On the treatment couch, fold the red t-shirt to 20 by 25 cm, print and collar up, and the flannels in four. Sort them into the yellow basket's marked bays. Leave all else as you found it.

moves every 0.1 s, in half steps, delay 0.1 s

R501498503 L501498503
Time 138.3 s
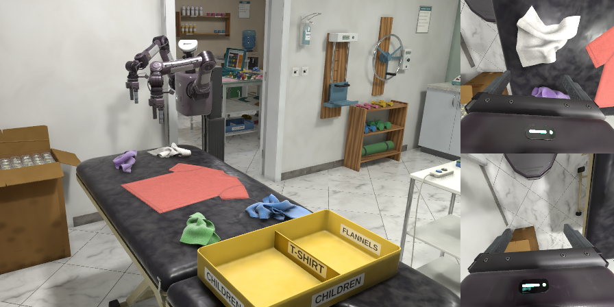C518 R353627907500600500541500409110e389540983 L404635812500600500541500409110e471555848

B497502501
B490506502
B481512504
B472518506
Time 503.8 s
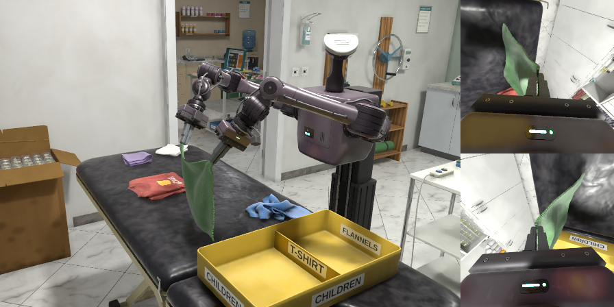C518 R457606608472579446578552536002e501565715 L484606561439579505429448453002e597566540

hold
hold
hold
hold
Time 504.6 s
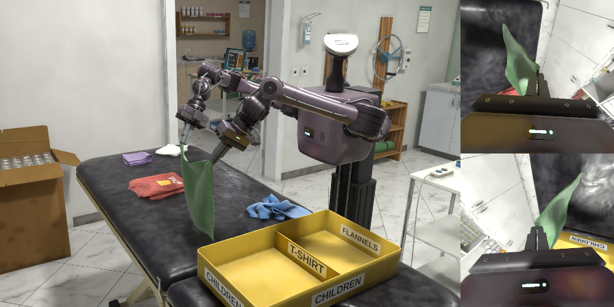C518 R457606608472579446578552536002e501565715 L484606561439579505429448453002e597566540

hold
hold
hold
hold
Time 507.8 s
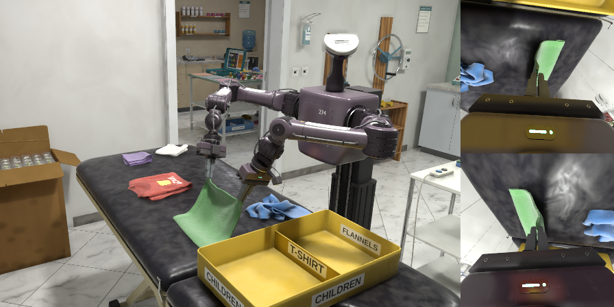C518 R481646624493590457587526541002e501578727 L509646573459590517420474447002e606580533

R550534526508500486500 L549534528506500485500
R539526521505500489500 L541526522506500487500
R530518517504500491500 L530518517506502492500
R517508512 L518510510504502495500
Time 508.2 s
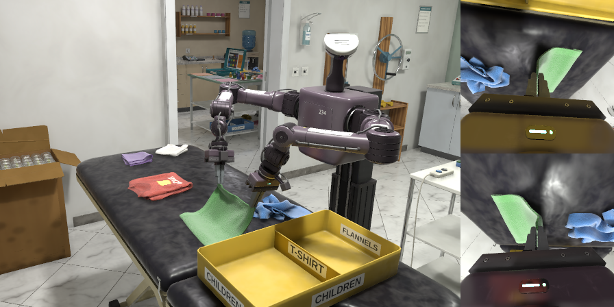C518 R491654630502592462590515542002e501581729 L519653579469593521418485445002e608584533

hold
hold
hold
hold
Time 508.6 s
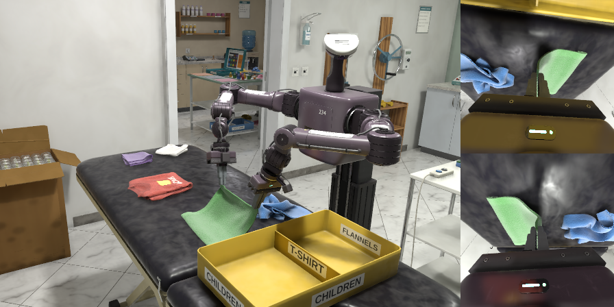C518 R493655631504593463590512542002e502582730 L521655580471593523417488446002e608584533

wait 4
R490486493499500502500 L490486493497498501500
R474472484498500506500 L474472484496498505500
R460458476496500509500 L459458478493500510500
R453450473494500513500 L452448475492500514500
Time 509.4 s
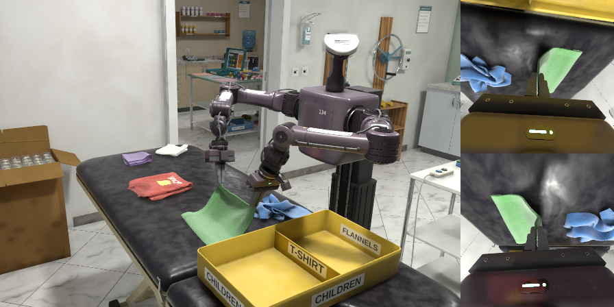C518 R490652629503592462590515542002e501581729 L518652579469593521418485445002e607583533

R449446472494498515500 L449444472492500514500
R447444471491500516500e496476479 L447444471492500514500e483476508
R448442469492500514500 L447442471494500515500e481476509
R449442472492500514500 L449442472492500514500e481480509
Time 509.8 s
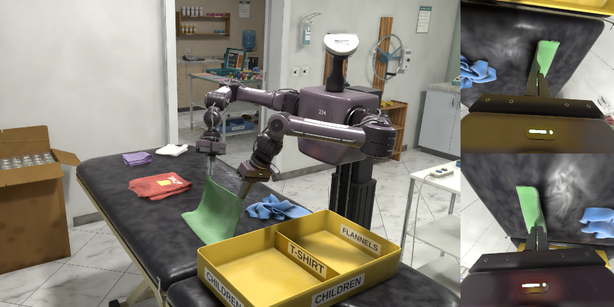C518 R479641623494590457587526541002e500576725 L507641572460590516419474447002e604579534

R449440472492500514500 L449442472492500514500e480478511
R449440472491500516500 L449438472491500516500
R449440472491500516500 L449440472491500516500
R449444472492500514500 L449444472492498514500
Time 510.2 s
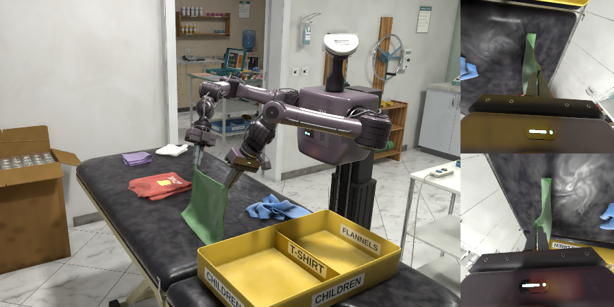C518 R467628616485586452584537540002e500572720 L495628566451586511423463449002e600573536

R448448469492500514500 L447448471492500514500
R444456469493502517500 L444456467491500516500
R444464469494502515500 L444464467494500515500
R449470472493500512500 L449472472494500513500
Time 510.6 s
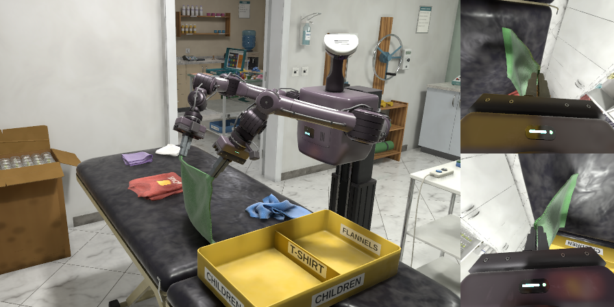C518 R454617609475581447580548537002e500569714 L483617559442581506427452451002e595570539

R460478476493500510500 L459478478493500510500
R470486483494500508500e499494478 L470484483494498508500
R485492494498500506500 L486490492
R497494501 L499496497499500502500
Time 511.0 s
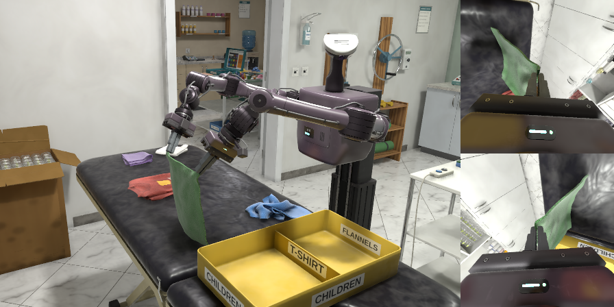C518 R444613603470577444576555535002e499567709 L473612553436577503431445453002e591569542

R504498502
hold
hold
hold
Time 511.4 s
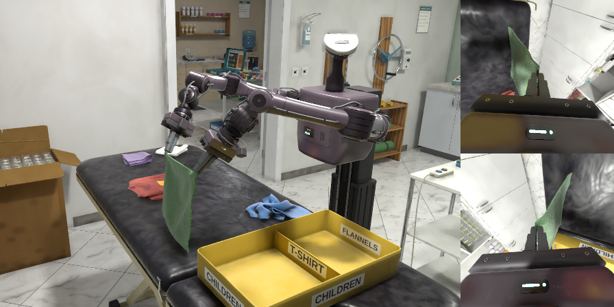C518 R444612603469577444575556535002e499567709 L472612553436577503431444453002e590569542

hold
hold
hold
hold
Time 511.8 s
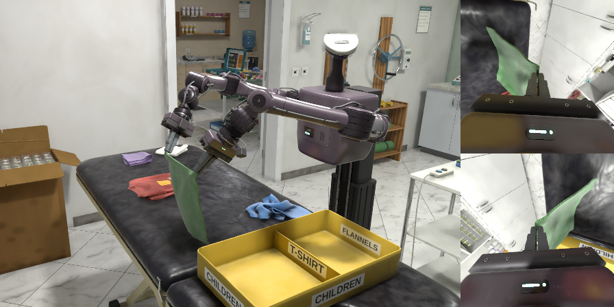C518 R444612603469577444575556535002e499567709 L472612553436577503431444453002e590569542

hold
hold
hold
L502498501499500502500
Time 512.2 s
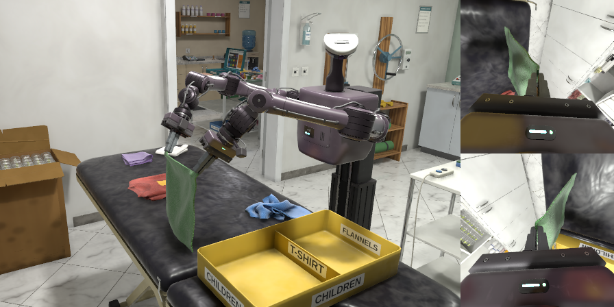C518 R444612603469577444575556535002e499567709 L472612553436577503431444453002e590569542

hold
hold
L504498502
hold
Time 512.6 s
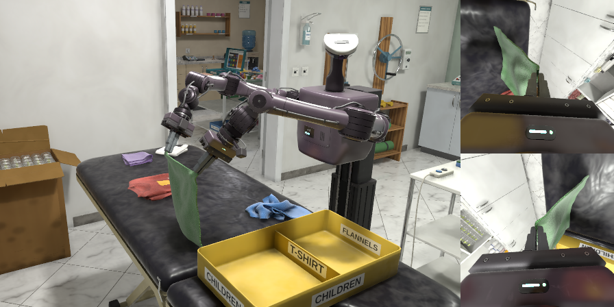C518 R444612603469577444575556535002e499567709 L472612553435576503432444453002e591569542

hold
hold
hold
hold
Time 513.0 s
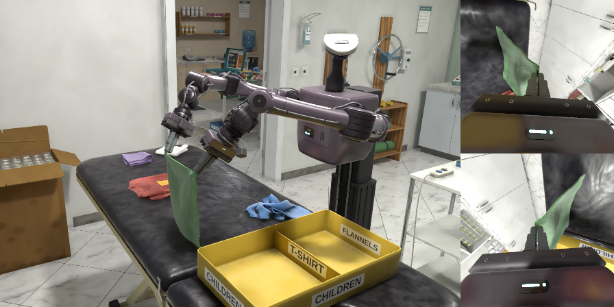C518 R444612603469577444575556535002e499567709 L472612553435576503432444453002e591569542

hold
hold
hold
hold
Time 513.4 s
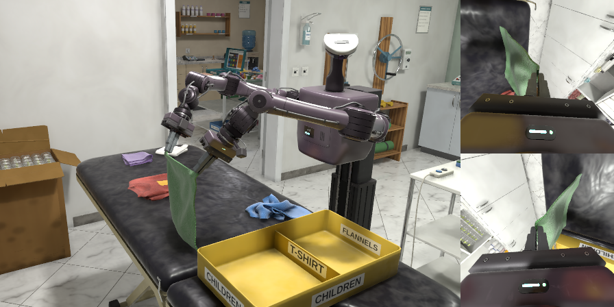C518 R444612603469577444575556535002e499567709 L472612553435576503432444453002e591569542

hold
hold
hold
hold
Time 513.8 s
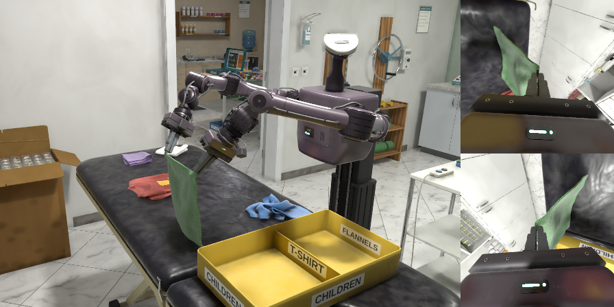C518 R444612603469577444575556535002e499567709 L472612553435576503432444453002e591569542

hold
hold
hold
hold
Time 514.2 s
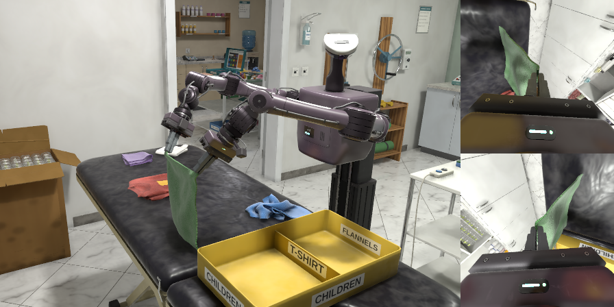C518 R444612603469577444575556535002e499567709 L472612553435576503432444453002e591569542

hold
hold
hold
hold
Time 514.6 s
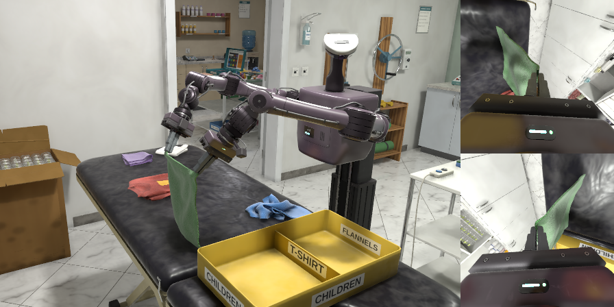C518 R444612603469577444575556535002e499567709 L472612553435576503432444453002e591569542

hold
hold
hold
hold
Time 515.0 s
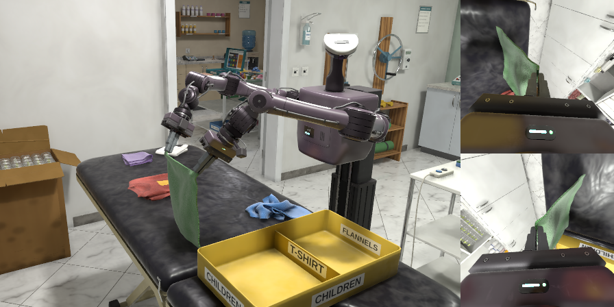C518 R444612603469577444575556535002e499567709 L472612553435576503432444453002e591569542

hold
hold
hold
hold
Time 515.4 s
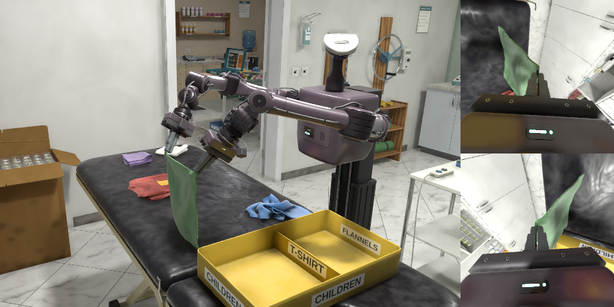C518 R444612603469577444575556535002e499567709 L472612553435576503432444453002e591569542

hold
hold
hold
hold
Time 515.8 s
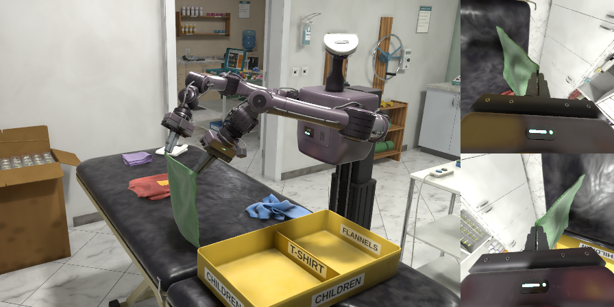C518 R444612603469577444575556535002e499567709 L472612553435576503432444453002e591569542

hold
hold
hold
hold
R512512507497500501500 L512514507
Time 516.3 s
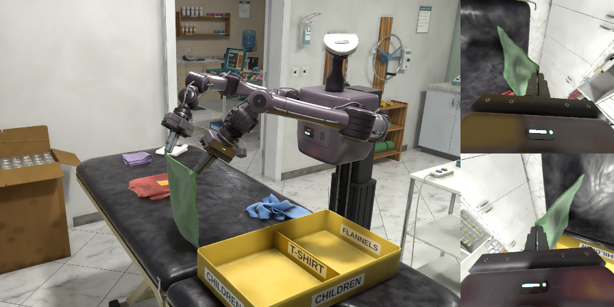C518 R444612603469577444575556535002e499567709 L472612553435576503432444453002e591569542

R525526513 L526528516
R545528526498500504500 L547530527498502504500
R565524537498500506500 L563526536498502506500e550514474
R574520541498500506500 L572520540498500506500
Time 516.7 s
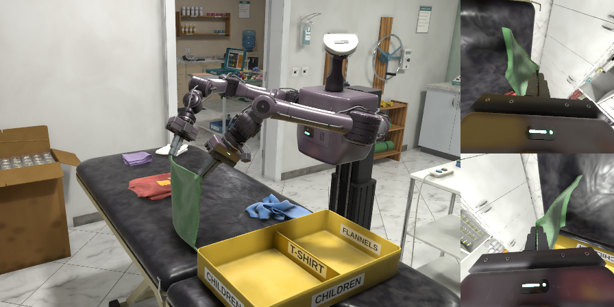C518 R449617606468576443575557534002e499570715 L477617556435576502432443454002e596572539

R574516541496500505500 L574516541498500506500
R570518539496500505500e514512549 L570520539498500506500
R565524537498500504500 L565524537498500506500
R549524528498500504500 L551522528
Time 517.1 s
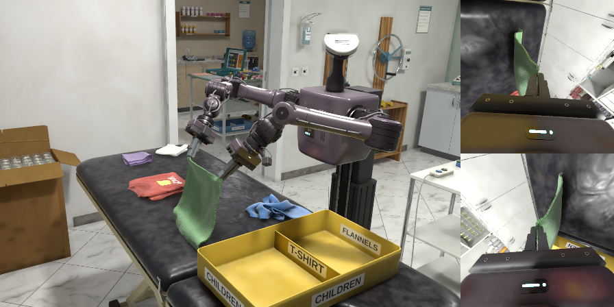C518 R465621615465573441572561532002e502574729 L493621564431573501435439455002e609575533

R533520519 L533520519499500502500
R516510509499500502500 L516510509
R506502502 L506502502
hold
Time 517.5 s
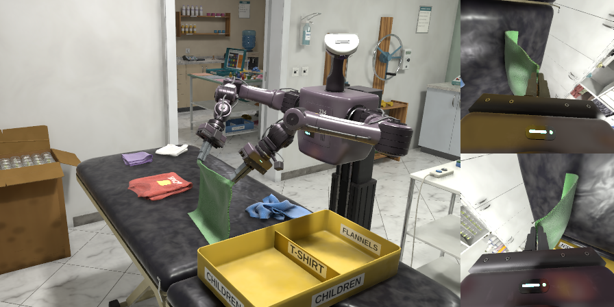C518 R472625619463571440571563531002e504576735 L501626569430571500436437455002e614578532

hold
L504498502
hold
hold
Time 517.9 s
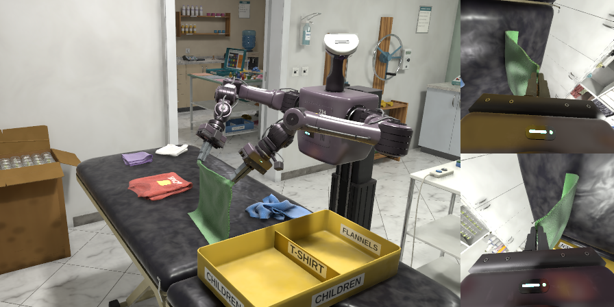C518 R472626619463571440571563531002e504576735 L501626569430571500436437455002e614578532

hold
hold
hold
hold
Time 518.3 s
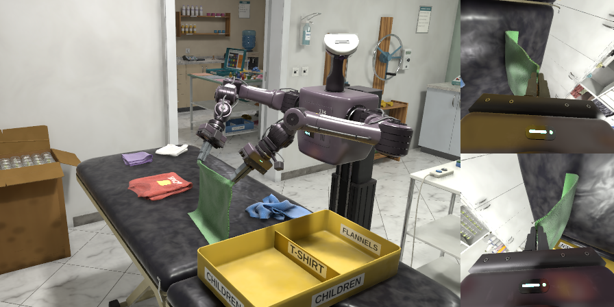C518 R472626619463571440571563531002e504576735 L501626569430571500436437455002e614578532

hold
hold
hold
hold
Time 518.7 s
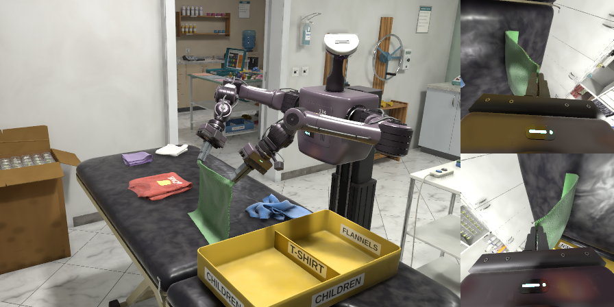C518 R472625619463571440571563531002e504576735 L501626569430571500436437455002e614578532

hold
hold
hold
hold
R519514511 L516514509497502501500
